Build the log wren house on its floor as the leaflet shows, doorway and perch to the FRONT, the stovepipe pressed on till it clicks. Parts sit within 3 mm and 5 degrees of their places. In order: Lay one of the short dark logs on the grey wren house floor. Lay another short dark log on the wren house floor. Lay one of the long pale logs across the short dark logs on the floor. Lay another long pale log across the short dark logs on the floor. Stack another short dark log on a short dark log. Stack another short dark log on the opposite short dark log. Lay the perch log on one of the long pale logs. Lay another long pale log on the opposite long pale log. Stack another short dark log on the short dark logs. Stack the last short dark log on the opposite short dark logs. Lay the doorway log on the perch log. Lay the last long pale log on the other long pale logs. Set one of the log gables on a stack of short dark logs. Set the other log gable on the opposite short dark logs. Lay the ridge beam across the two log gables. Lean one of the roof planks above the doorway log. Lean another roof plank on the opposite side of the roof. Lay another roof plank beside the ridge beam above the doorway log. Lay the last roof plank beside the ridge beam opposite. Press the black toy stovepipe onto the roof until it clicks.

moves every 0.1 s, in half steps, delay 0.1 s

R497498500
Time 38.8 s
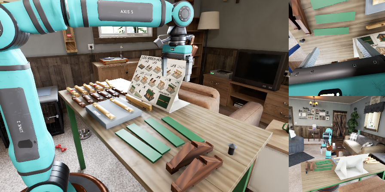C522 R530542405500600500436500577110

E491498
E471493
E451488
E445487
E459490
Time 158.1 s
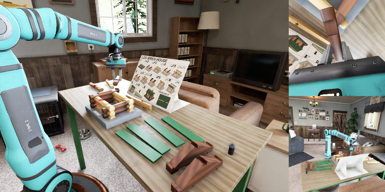C522 R457565477499600500400499507028

R514494404500544498500
R514500404498544498500
R515500403498544499500
R514504403500544500500
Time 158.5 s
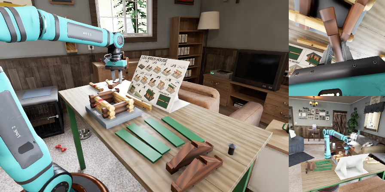C522 R460564459500600500406500534028

R515506403500544500500
R513510404499544498500
R515514406497544499500
R512518412499540498500
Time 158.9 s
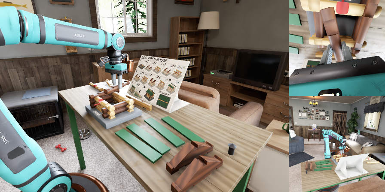C522 R463566442500600501419499559028

R510520423500536500500
R507522439499528499500
R505522458499520499500
R503520476
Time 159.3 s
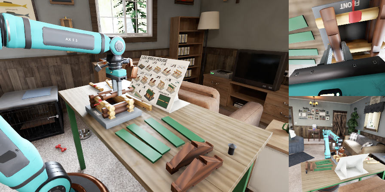C522 R464570430500600501433499574028

R500516487
R499510494
R498504499
hold
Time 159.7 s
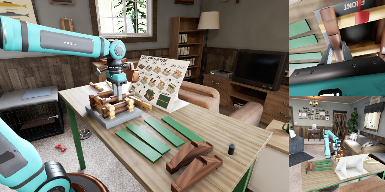C522 R465573427500600500436500577028

hold
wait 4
R497498500
hold
hold
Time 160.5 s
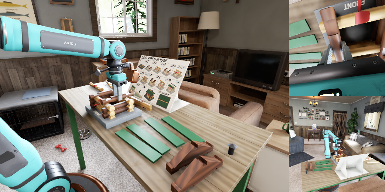C522 R465573427500600500436500577028

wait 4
R498500499
R500502497
R500506497
R498510499
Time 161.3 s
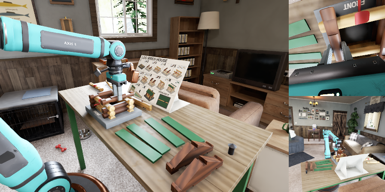C522 R465574427500600500436500577028

R498512499
R498512499
R497510497
R497510497
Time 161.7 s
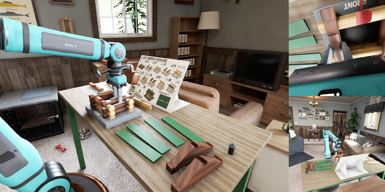C522 R465576427500600500436500577028

R497512497
R498512499
R500508500
R498498499
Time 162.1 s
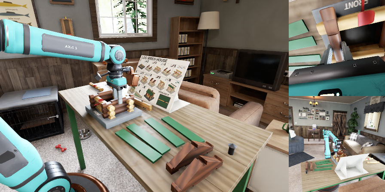C522 R465578427500600500436500577028

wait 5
R498498499500500500515
hold
hold
hold
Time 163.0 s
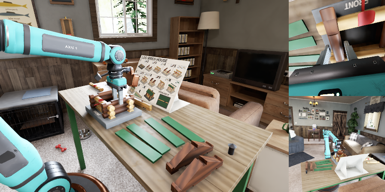C522 R465578427500600500436500577043

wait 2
R498480499
R496460505
R485446527500490500500
R471446554500480500500
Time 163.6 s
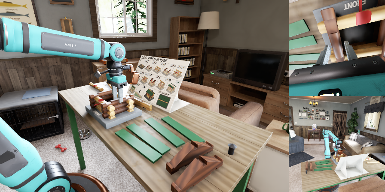C522 R464573428500600500435500576043

R456458586500468500500
R445474604500462500504
R438490614501456501500
R437498617501456502500
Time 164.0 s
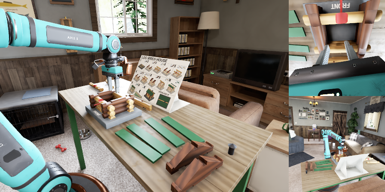C522 R456567446501600500420501560047

R437502617501456502500
R438506618501456502500
R438510616501456502500
R437510617501456502500
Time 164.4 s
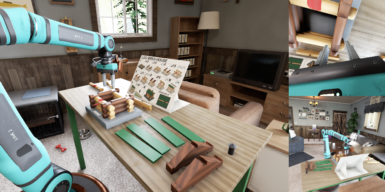C522 R445568467501600499406501535047

R437512616501456502500
R437514617502456501500
R438518616502456502500
R439518617502456502500
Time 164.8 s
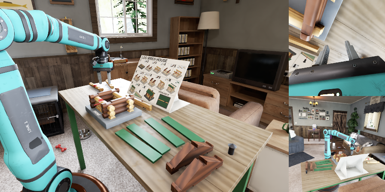C522 R433571488501600500400501508047

R439520615500456502500
R440520617500456502500
R440522615502456502500
R439524615502456500500
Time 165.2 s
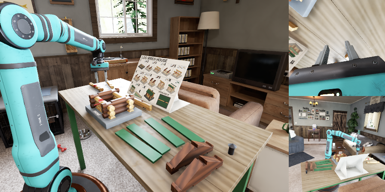C522 R423575509500600499402500481047

R441526613502458500500
R441528612502458501500
R442532613501458503500
R443534611502458501500
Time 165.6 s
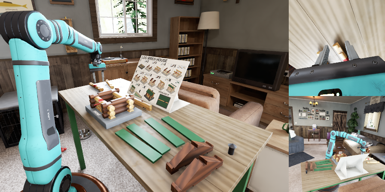C522 R412580530500600500410500455047

R447538601502462501500
R455538585502466501500
R467536560502476501500
R481534536502486501500
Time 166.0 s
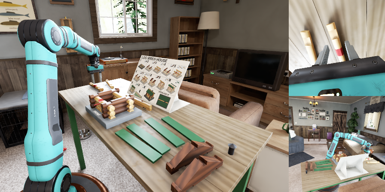C522 R403587547500600500422500437047

R490522515500494500500
R497512503
hold
hold
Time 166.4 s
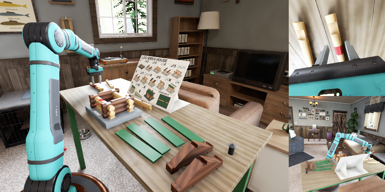C522 R402590549500600500424500435047

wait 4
R503496497
hold
hold
hold
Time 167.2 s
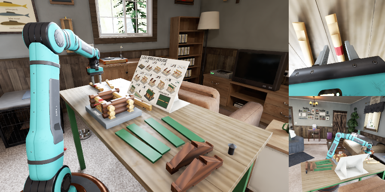C522 R403591549500600500424500435047

R497514497
R497532497
R497544497
R500540497
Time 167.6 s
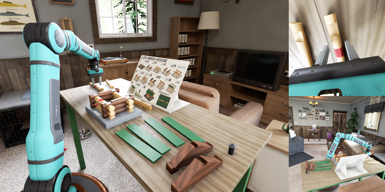C522 R402596549500600500424500435047

R500526497
hold
hold
hold
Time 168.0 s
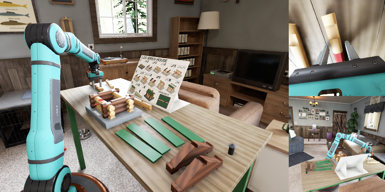C522 R402599548500600500424500435047

R501498498502500501479
hold
hold
R500496497
hold
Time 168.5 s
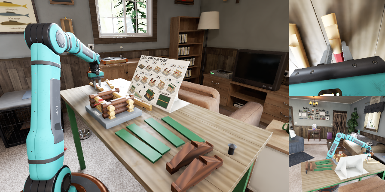C522 R402599549500600500424500435028

R500496497500500500497
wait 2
R500478494
R502460488
R511444465
R522440437
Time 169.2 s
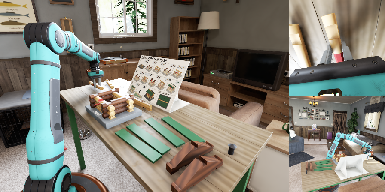C522 R403594547500600500424500435028

R531440411
R536442396
R538448391
R541452388
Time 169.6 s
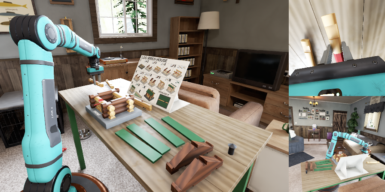C522 R409584530499600500424500435028

R541454388
R542456386500502500500
R542458386
R542460383
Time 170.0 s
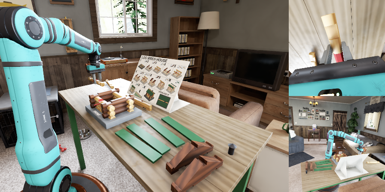C522 R416578512499600501424500435028

R541462383
R542464384
R542466384
R543468384
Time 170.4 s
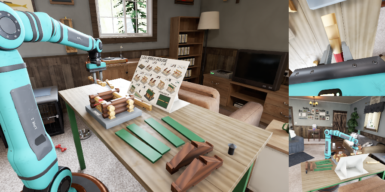C522 R424571489499600501423500436028

R542468381498502499500
R542470381
R543472383
R543476382
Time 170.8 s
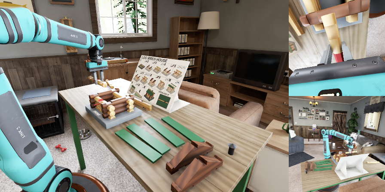C522 R432566468499600501423500436028

R544478381
R542482379
R542488379
R543496382
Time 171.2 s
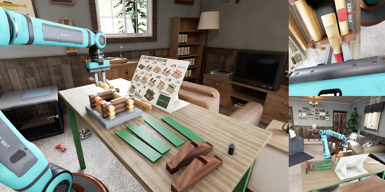C522 R440563446499600501423500436028

R539506393
R534516409
R522526435
R515530460
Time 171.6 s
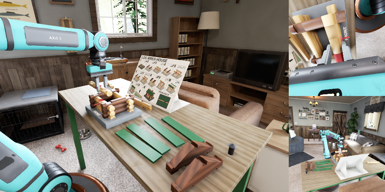C522 R446565429499600501423500436028

R507528482
R504522493
hold
hold
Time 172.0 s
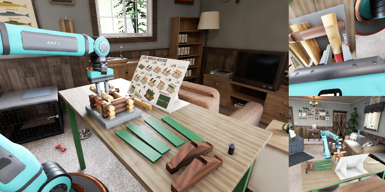C522 R447570427499600500423500436028

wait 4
R499500502
hold
hold
hold
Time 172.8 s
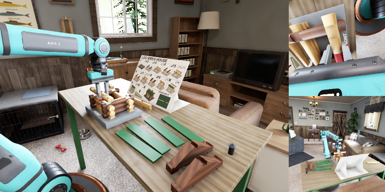C522 R447570427500600500423500436028

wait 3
R498498499500502500500
R498502499
R498506499
R498510499
R498510499
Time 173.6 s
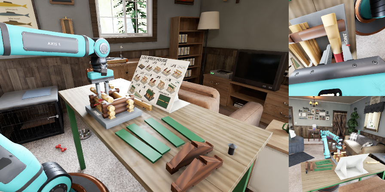C522 R447571427500600500422500437028

R500512500
R500512500
R498512499
R498512499
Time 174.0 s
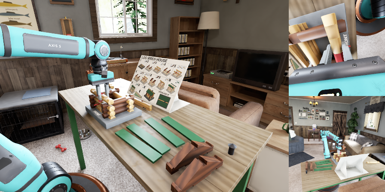C522 R447574427500600500422500437028

R498510499
R498508499
hold
R498498499
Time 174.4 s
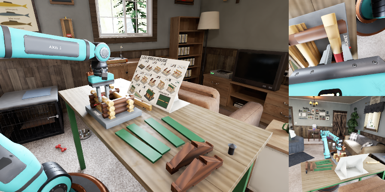C522 R447575427500600500422500437028

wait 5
R500498500500500500514
hold
hold
hold
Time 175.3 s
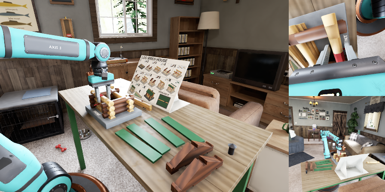C522 R447575427500600500422499437042

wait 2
R498480499
R497462503
R493448528501502498500
R488448560500504500500
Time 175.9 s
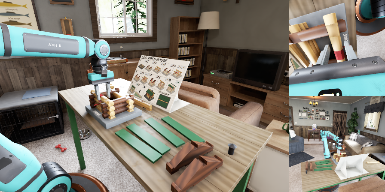C522 R447570428500600500422500437042

R484460593500506500500
R481478615500506500504
R476494626500506500500
R475502629502506501500
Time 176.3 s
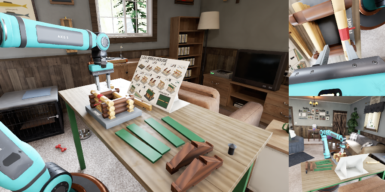C522 R444565447500600500420500440046

R476506629502506501500
R475508628502506501500
R475510627502506501500
R476514628502508501500
